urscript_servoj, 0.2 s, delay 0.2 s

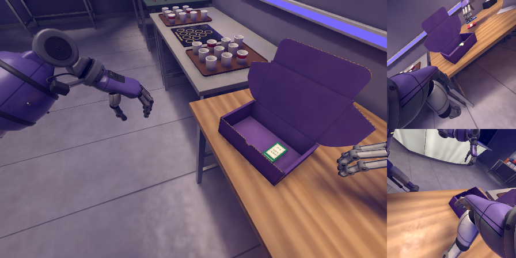R joints 85 107 -65 116 124 -66 -60, 313 -389 144, -15 -7 -99, 44 89 -13, 96, tips 15 -28 114, 21 121 115, 4 121 115, -13 122 112. L joints 83 46 -41 94 87 -81 -38, 534 174 126, 0 1 -100, -29 96 1, 47, tips 15 -15 124, 21 -78 126, 4 -78 125, -13 -79 121. Torso joints 377. Base. Head 0 49. Camera 180 0 472, 65 0 -76, 0 -100 0
servoj([1.4895, 1.8692, -1.1374, 2.0290, 2.1607, -1.1518, -1.0467]) # right
rq_move(0) # right
set_thumb([0.015, -0.028, 0.114]) # right
set_index([0.021, 0.121, 0.115]) # right
set_middle([0.004, 0.121, 0.115]) # right
set_ring([-0.013, 0.122, 0.112]) # right
servoj([1.4415, 0.7963, -0.7101, 1.6422, 1.5264, -1.4200, -0.6630]) # left
rq_move(129) # left
set_thumb([0.015, -0.015, 0.124]) # left
set_index([0.021, -0.078, 0.126]) # left
set_middle([0.004, -0.078, 0.125]) # left
set_ring([-0.013, -0.079, 0.121]) # left
set_torso([0.377])
set_base([0.000, 0.000, 0.0000])
set_head([0.0012, 0.8600])

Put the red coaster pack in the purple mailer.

servoj([1.5279, 1.8407, -1.3026, 1.5876, 2.3205, -1.2940, -1.6852]) # right
set_thumb([0.015, -0.028, 0.113]) # right
servoj([1.4415, 0.7956, -0.7110, 1.6414, 1.5253, -1.4201, -0.6632]) # left
set_index([0.021, -0.077, 0.126]) # left
set_base([0.000, 0.000, -0.0001])
set_head([0.0028, 0.8600])
